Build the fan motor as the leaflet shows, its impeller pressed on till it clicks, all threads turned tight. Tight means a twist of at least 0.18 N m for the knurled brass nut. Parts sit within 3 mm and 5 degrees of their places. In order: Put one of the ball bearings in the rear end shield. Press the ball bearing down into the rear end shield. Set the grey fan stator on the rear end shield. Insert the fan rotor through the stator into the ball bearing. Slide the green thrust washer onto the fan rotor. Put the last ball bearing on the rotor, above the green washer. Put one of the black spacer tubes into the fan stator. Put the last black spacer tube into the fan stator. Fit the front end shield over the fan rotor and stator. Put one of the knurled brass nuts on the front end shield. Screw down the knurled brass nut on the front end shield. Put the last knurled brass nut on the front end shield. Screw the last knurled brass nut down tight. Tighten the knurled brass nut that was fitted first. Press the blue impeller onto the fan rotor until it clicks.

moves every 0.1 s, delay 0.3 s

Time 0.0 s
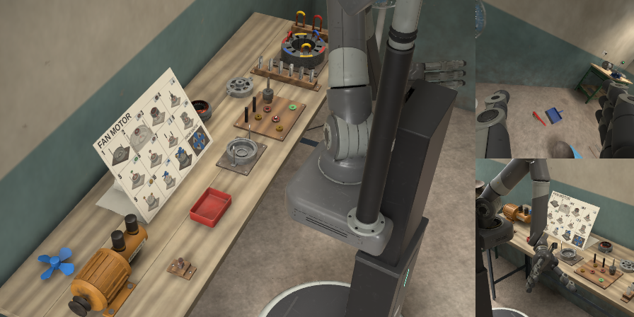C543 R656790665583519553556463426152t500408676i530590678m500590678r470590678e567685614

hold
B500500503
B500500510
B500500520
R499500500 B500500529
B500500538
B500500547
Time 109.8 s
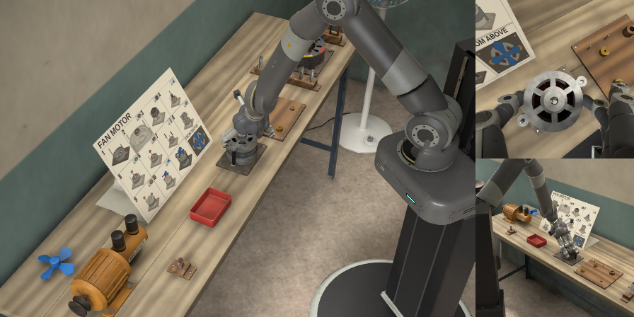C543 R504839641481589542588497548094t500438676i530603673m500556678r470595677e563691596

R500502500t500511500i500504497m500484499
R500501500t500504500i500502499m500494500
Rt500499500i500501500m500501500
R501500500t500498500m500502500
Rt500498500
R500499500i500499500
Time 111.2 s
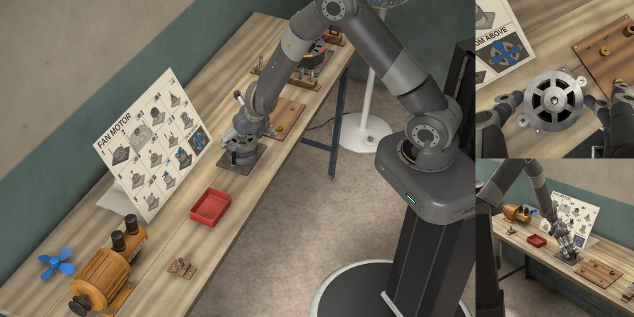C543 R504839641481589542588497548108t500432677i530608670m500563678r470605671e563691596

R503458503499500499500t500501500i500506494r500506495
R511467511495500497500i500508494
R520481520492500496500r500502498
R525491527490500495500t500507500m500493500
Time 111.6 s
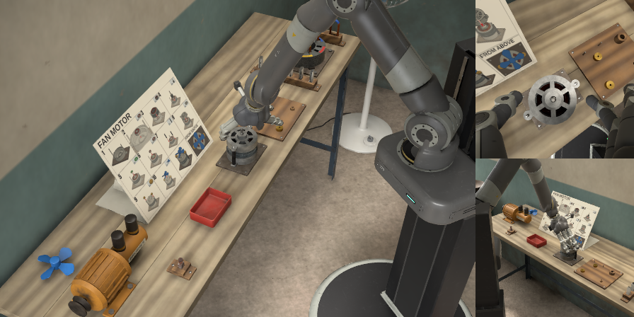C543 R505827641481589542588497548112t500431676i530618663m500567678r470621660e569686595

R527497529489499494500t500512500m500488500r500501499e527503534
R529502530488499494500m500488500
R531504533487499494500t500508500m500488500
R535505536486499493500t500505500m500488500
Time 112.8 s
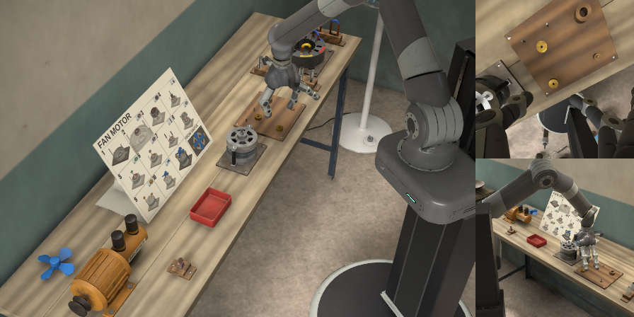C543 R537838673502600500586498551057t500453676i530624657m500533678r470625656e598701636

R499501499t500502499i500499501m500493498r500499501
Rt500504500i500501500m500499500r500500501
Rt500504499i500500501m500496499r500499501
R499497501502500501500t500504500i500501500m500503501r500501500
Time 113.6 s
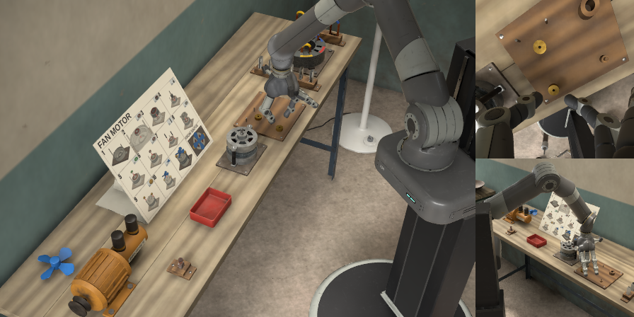C543 R536841673501600503586498551037t500467676i530625657m500527678r470625656e597703637

R490474509514498510500r500503497
R490474510514497511500r500503497
R490474510514497511500r500503497
R492478507512498508500r500503497
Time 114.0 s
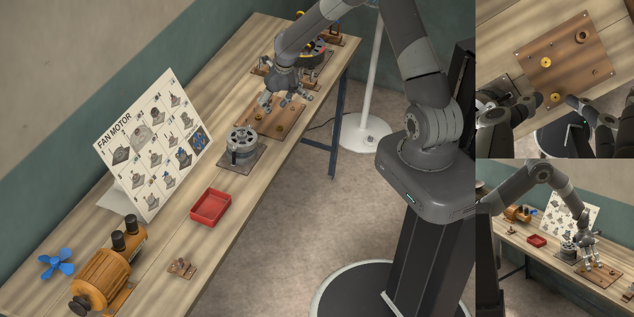C543 R532831677487597521584500554038t500468676i530623658m500529678r470621660e598691627

R494485504508499505500r500503497
R496490504505499504500
R497492504505499504500r500503497
R497492503505499503500r500503497
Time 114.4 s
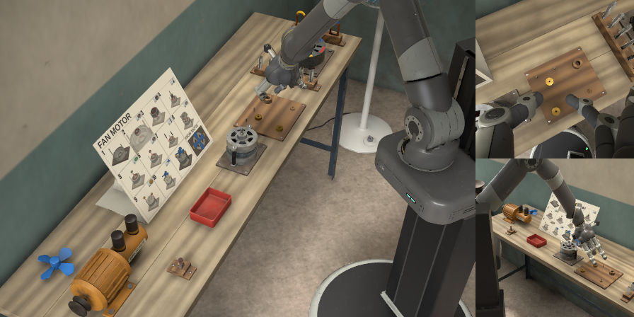C543 R528821680474589536582501557038t500468676i530623658m500529678r470619662e593683615

R495492502505499503500r500503497
R497493503505500503500r500504496
R497492503505500503500e468501467
R496490503505499503500r500506495e472503471
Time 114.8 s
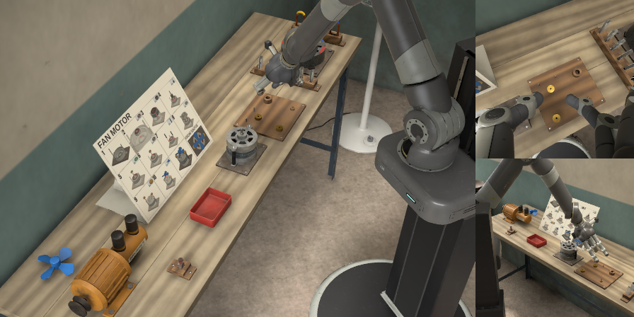C543 R526819682469586541581501558038t500468676i530623658m500529678r470616664e588681609

R497490504505499503500e477504475
R497491505505499503500e481504479
R497491504505500503500r500505496e484504483
R496489504506499504500r500505496e484505482
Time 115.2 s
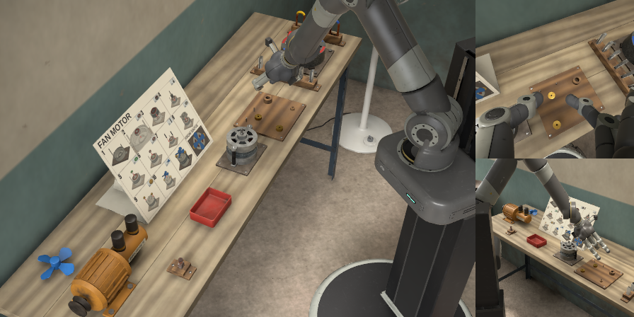C543 R524814683464580547580501560038t500468676i530623658m500529678r470617664e574682594

R493484507509498507500r500505496
R490478509513498509500r500505496
R489475510514498510500
R491478509513498509500
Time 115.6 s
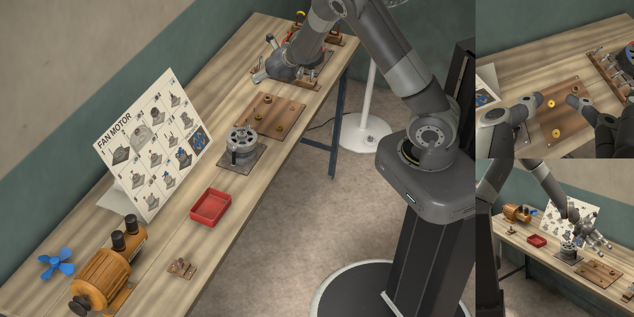C543 R522809686457573553579501561038t500468676i530623658m500529678r470622660e567684586

R494484508510499507500r500502498
R496490505506499505500
R498496502503500503500
hold
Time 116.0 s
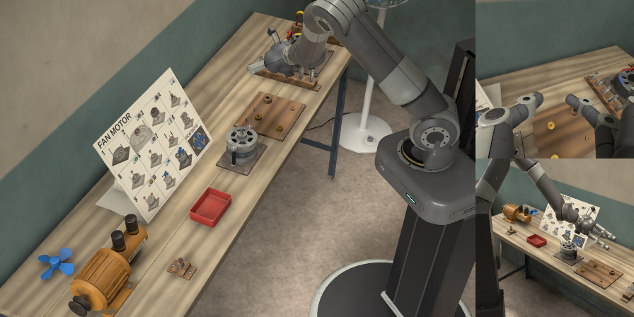C543 R518800689448558563577500564038t500468676i530623658m500529678r470623659e560688579

hold
hold
R500501499
R499501498499499500500
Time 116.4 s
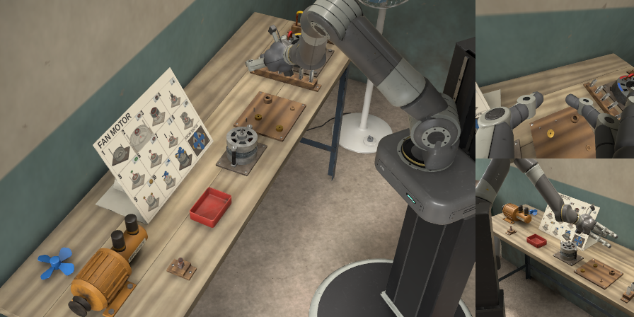C543 R517798690446553565577500564038t500468676i530623658m500529678r470623659e557690577

R498502497498499500500
R497503497497499501500
R496504495496499501500
R495505494495498501500
R495506493495498501500e503498505
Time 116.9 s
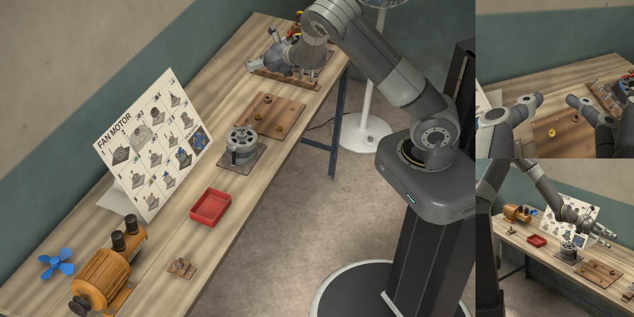C543 R517799689445554564576502565038t500468676i530623658m500529678r470623659e558689578

R495507491494498501500e502499504
R494507489492497502500e504498505
R494507489491497502500
R493507488491497501500
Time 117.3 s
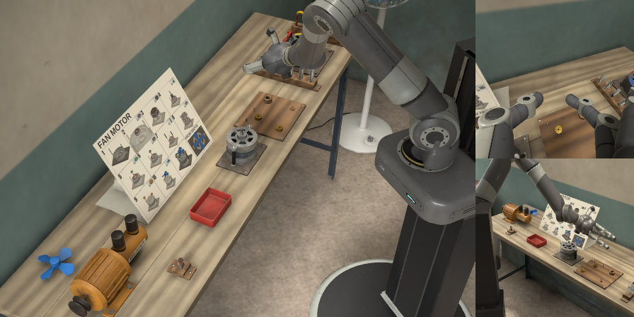C543 R514801687443558558575508566038t500468676i530623658m500529678r470623659e560688580

R493506486491497501500e507495507
R493506485490497501500e506496507
R495507485489497501500
R495506484489497500500
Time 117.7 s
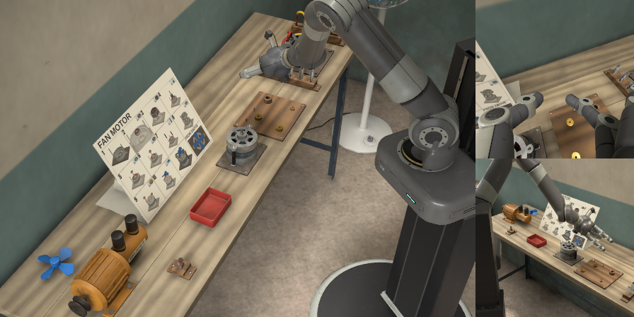C543 R511804681439563548572518567038t500468676i530623658m500529678r470623659e562687583

R496505484489497500500
R496504483489497499500
R497504483489497498500
R497503483489497498500e512495510
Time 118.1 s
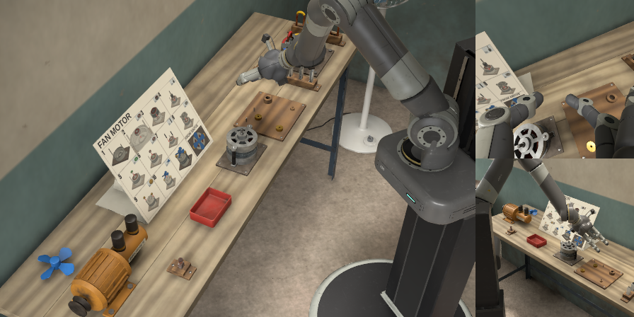C543 R509807674437569535569530566038t500468676i530623658m500529678r470623659e566685587

R497503483489497498500e513495511
R497503485489498497500e511496511
R496502486490498496500e510497510
R495501487492498495500e510497510
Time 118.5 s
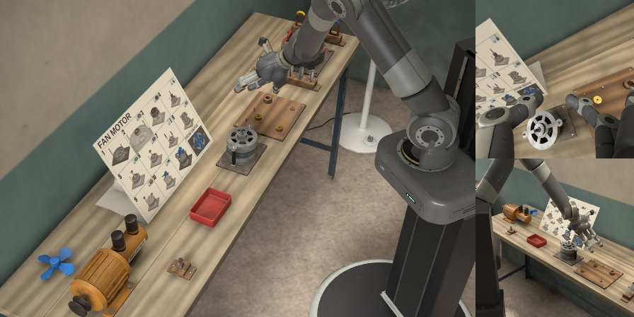C543 R507809666437575520567539563038t500468676i530623658m500529678r470623659e571682590

R495500489493498495500e510498510
R496499492494499495500e510498510
R496497496495499494500e510498509
R497497499497500493500e510498508
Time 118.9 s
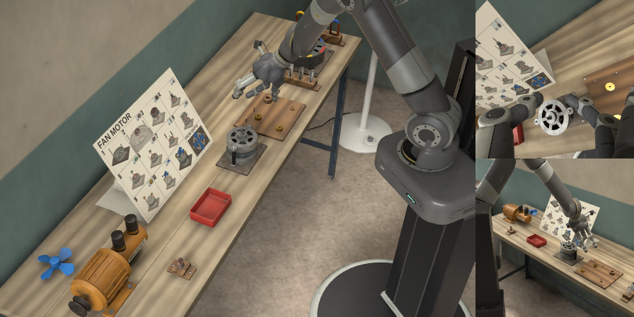C543 R505810660442581508568543559038t500468676i530623658m500529678r470623659e575681595

R500498503501502493500e510498507
R502500507505503493500e509497505
R503502511509503494500e507497504
R501502513512503496500e506497502
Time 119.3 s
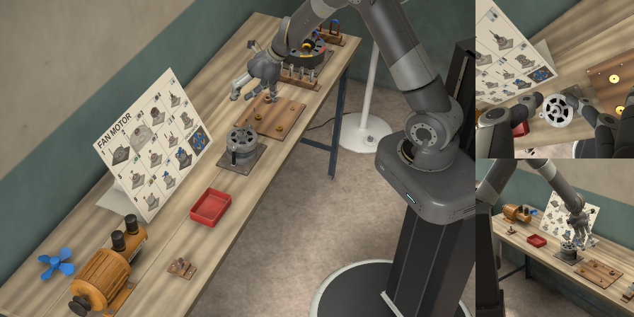C543 R504809658449586504572540557038t500468676i530623658m500529678r470623659e580680598

R498499512513503498500e505497500
R495495511514502500500e505497499
R493492511514502502500e504498499
R493491511513502503500e504498500
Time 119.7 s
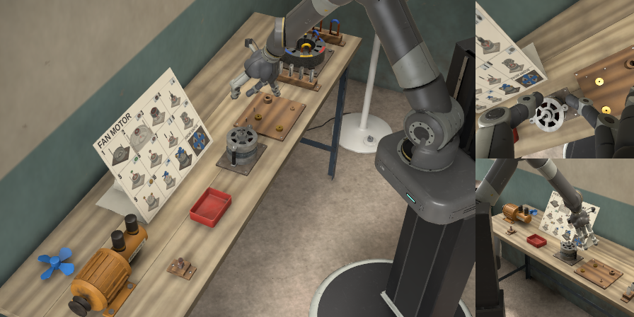C543 R505810664456588519577526558038t500468676i530623658m500529678r470623659e583679599

R495490512513501503500e504498501
R498490515513501504500e504499502
R504491518512501504500e504500503
R508492519511501504500
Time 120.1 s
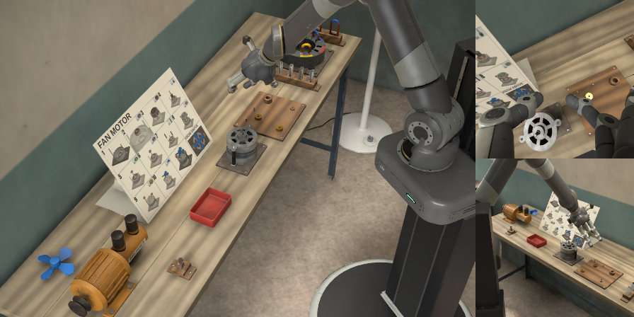C543 R502806669455581537578516561038t500468676i530623658m500529678r470623659e584678599

R512493520511501503500
R515494520510501502500e503501504
R516496518509501502500e502501503
R516496516508500503500e502501504
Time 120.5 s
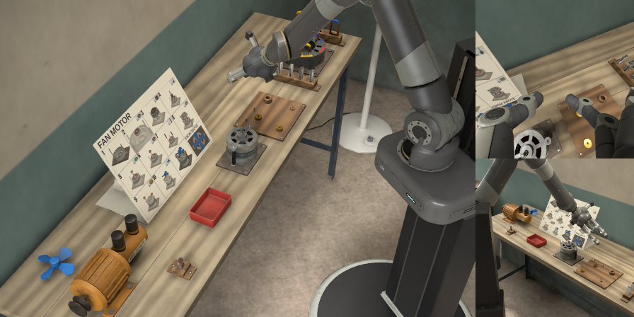C543 R504802677451571551578509562038t500468676i530623658m500529678r470623659e587678601

R516497514507500502500
R514497511507500502500
R511497509506499502500
R510498507504499502500e502501502
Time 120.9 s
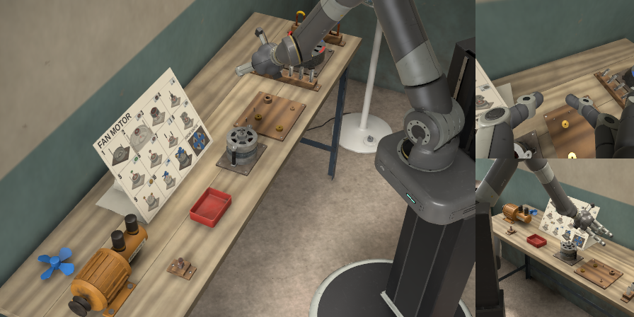C543 R511800685449562560578504563038t500468676i530623658m500529678r470623659e588678603

R508498505503499501500
R505498503503499501500
R504498503502500501500
R503499502501500501500
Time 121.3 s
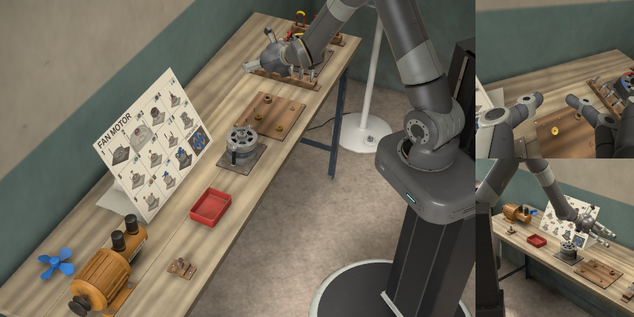C543 R516799689447556564577501564038t500468676i530623658m500529678r470623659e589678604

hold
R501500500
hold
hold
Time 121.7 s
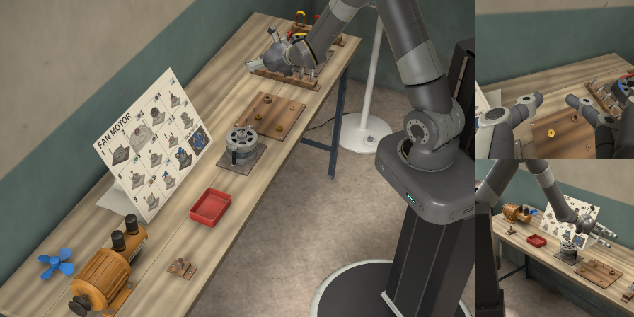C543 R517798690445553565577500564038t500468676i530623658m500529678r470623659e590678605

hold
R502504498498501498500
R504509496495501496500
R506515494492501494500
R509520492489502492500
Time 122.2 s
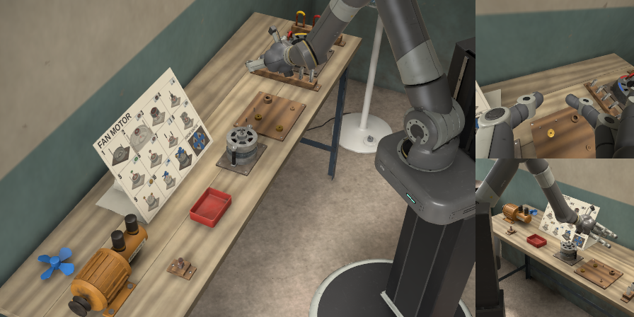C543 R517798690446554565577500564038t500468676i530623658m500529678r470623659e590678605

R510523490487503490500
R510525489486503489500
R510525489485503489500
R511525490485502489500
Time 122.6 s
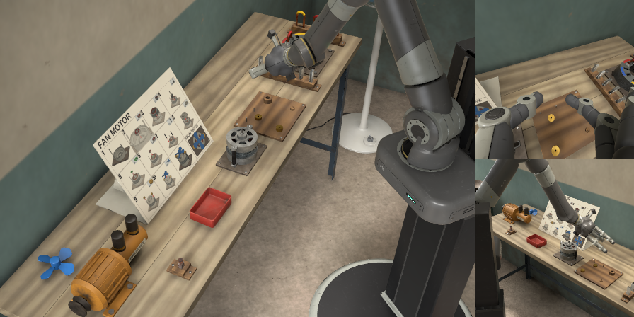C543 R521807686455569556579501561038t500468676i530623658m500529678r470623659e588678604

R511525491486502489500
R511526490486503489500
R510526490486503489500
R511526490485503490500
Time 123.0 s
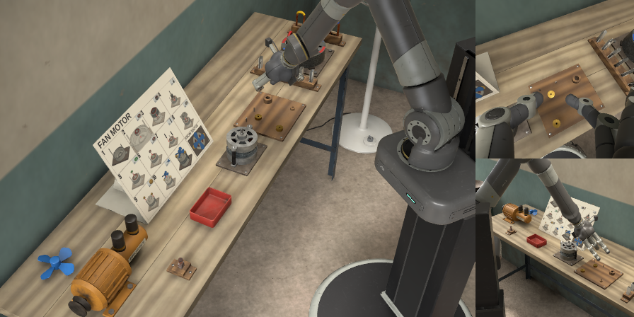C543 R526819682470586541581501558038t500468676i530623658m500529678r470623659e584681605

R511526491485503490500e489518516
R511525491486502489500e488520517
R510525491487502490500
R509523491488503491500
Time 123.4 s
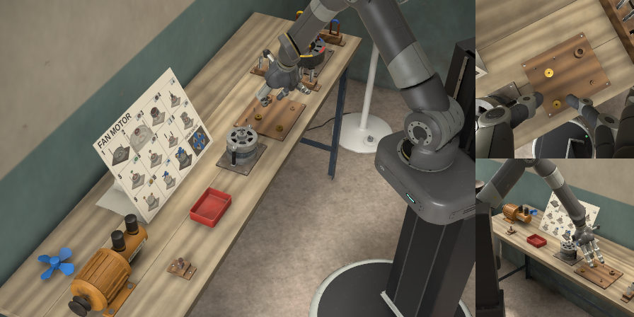C543 R532831677486597522584500554038t500468676i530623658m500529678r470623659e578688610

R507518493490502493500
R504512496493501495500
R503506498
R501501499499500499500
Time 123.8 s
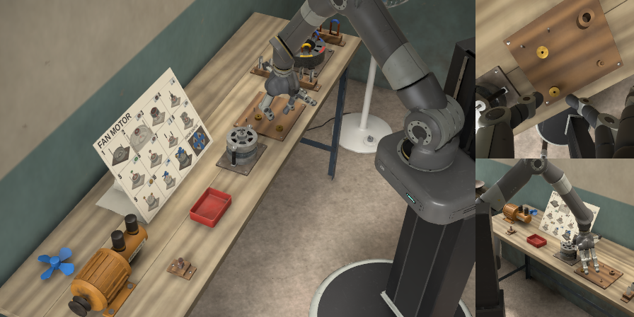C543 R536841673499600504586498551038t500468676i530623658m500529678r470623659e572697616

hold
R500500500
hold
hold
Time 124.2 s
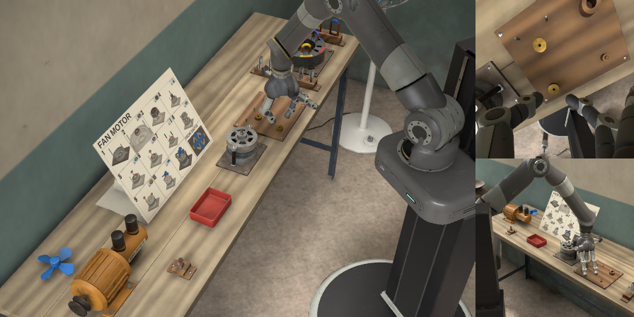C543 R536842672502600501586498551038t500468676i530623658m500529678r470623659e571699617

R500507500
R500514500
R500518500
R500517501
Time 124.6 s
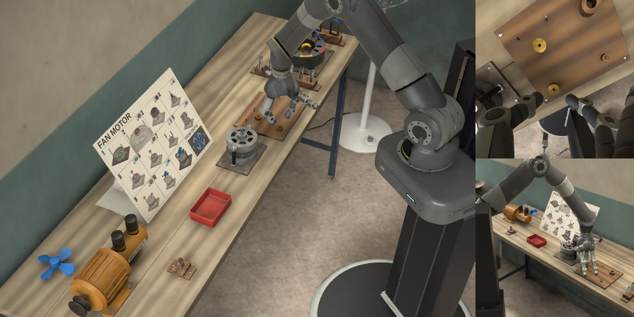C543 R536843672502600501586498551038t500468676i530623658m500529678r470623659e571699617

R500514500
R500511500
R500506500
hold
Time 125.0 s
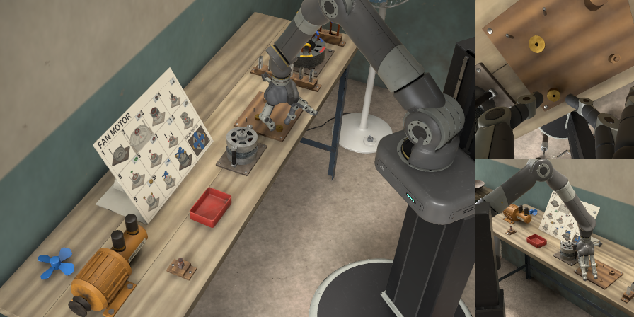C543 R537850672502600501586498551038t500468676i530623658m500529678r470623659e569704620

hold
hold
Rt500503500m500496500r500502498
Rt500504500m500495500
Rt500504500m500495500
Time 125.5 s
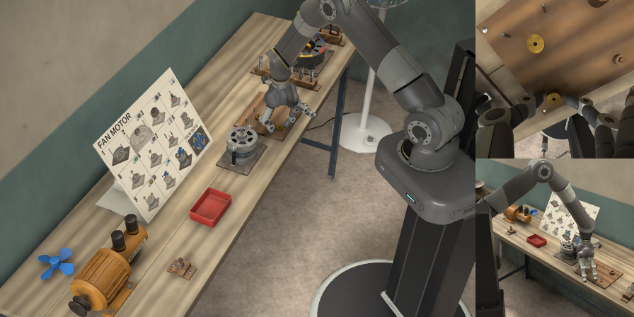C543 R536852672502600501586498551038t500468676i530623658m500529678r470623659e568705621

Rt500504500m500495500
Rt500504500m500495500
Rt500504500m500495500
Rt500504500m500495500
Rt500504501m500495500
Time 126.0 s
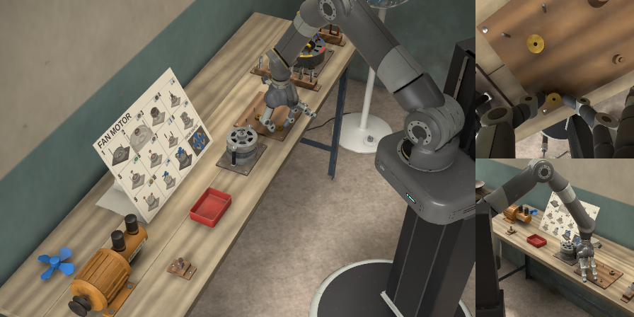C543 R536852672502600501586498551029t500472675i530623658m500524678r470622659e568705620

Rt500501500i500501499m500497499
Rt500503499i500499501m500492497r500500499
Rt500506497i500495504m500488495r500496504
Rt500507497i500491507r500492506
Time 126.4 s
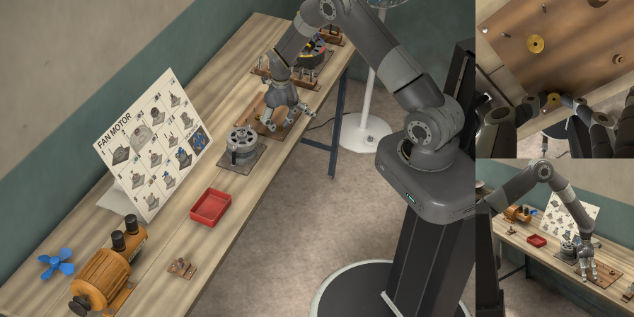C543 R536852672502600501586498551022t500475676i530623659m500520679r470622659e568705620

Rt500509497i500491507m500488496r500492506
Ri500492506r500492506
Ri500492505r500492505
Rt500508498i500492505r500493505
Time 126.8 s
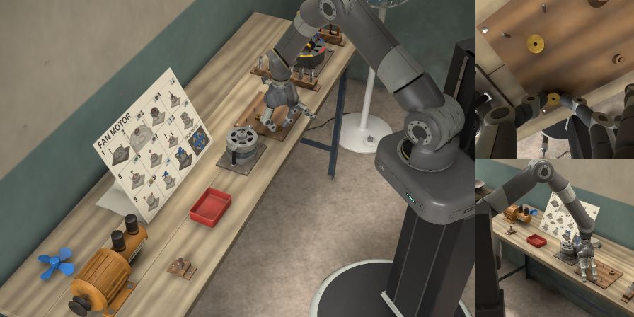C543 R536852672502600501586498551020t500475676i530617664m500518678r470615665e568705621

Ri500493505
R500499500i500492505r500496503
R500492500i500495503r500501500
R500483499i500501499
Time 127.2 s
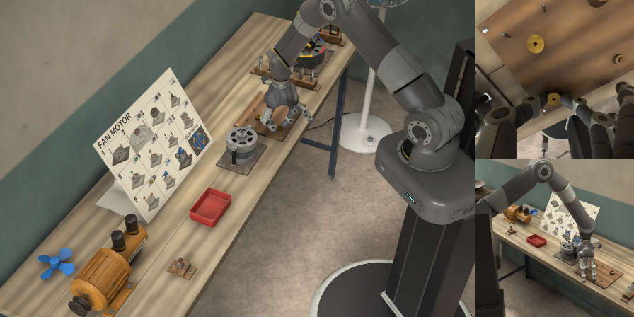C543 R536852672502600501586498551020t500476676i530607671m500519678r470607671e568705621

R500472495i500501499
R499467488i500499500
R497469474e509473478
R494474462i500496502
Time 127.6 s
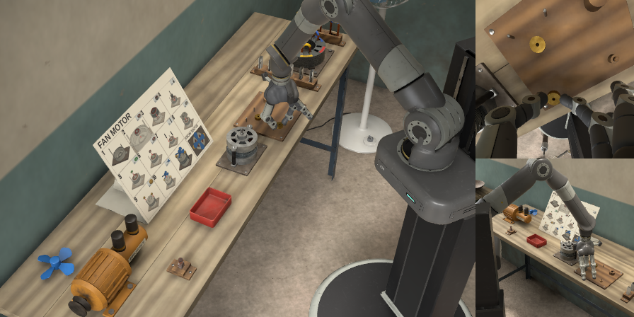C543 R536845672502600501586498551020t500476676i530604673m500519678r470606672e570700617

R492480455
R488486453i500496502m500489496
R480489456
R472489461
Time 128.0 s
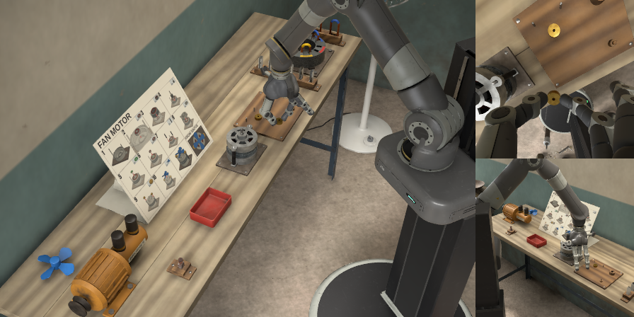C543 R534834657502600502586498551020t500476676i530600674m500519678r470606671e573689606

R464490468
R458491475
R455491479e485507489
R455492481
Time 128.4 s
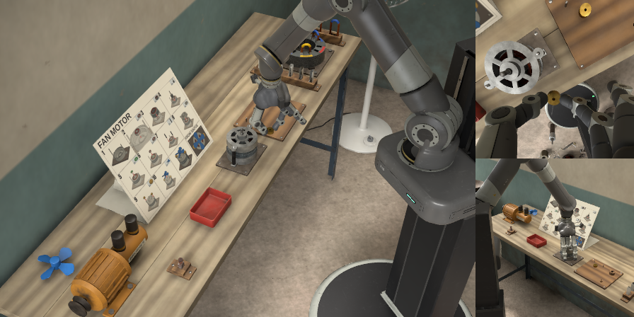C543 R523829640502600502586498551020t500476676i530597676m500519678r470606671e569685594

R459494484
R464499485
R478507491
R492512497
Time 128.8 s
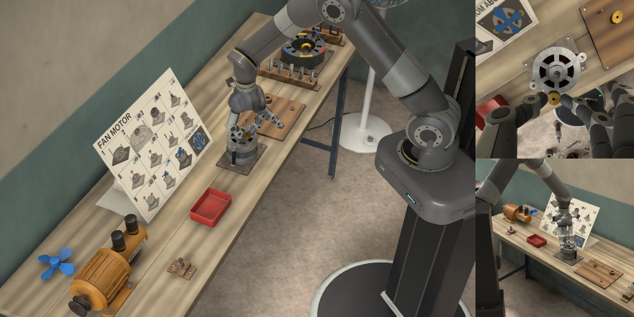C543 R503825631502600501586497551020t500476676i530597676m500519678r470606671e562689589

R499508501
hold
hold
hold
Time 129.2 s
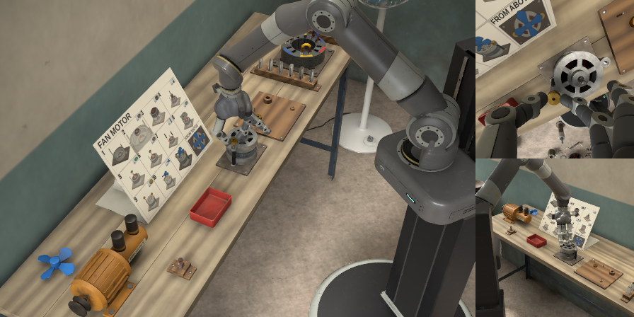C543 R497829629502600501586497551020t500476676i530597676m500519678r470606671e557693588

R501504500
R501508500
R500509500
R500507500
